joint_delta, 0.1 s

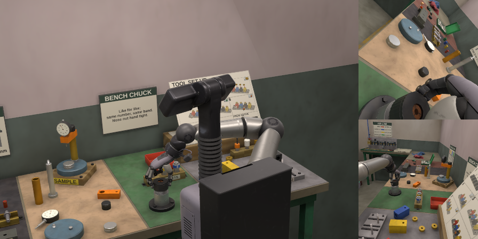R joints 125 56 75 128 109 53 -171, 384 -20 87, 0 0 -100, 47 88 0, 44, tips 13 10 105, 21 66 106, 5 67 105, -8 36 47. Torso joints 634. Base. Camera -962 700 867, 81 -48 -34, -53 -85 -4

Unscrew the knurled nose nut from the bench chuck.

R502499503496505503499485t500519497i499489498m500491498r500499501 B500500500
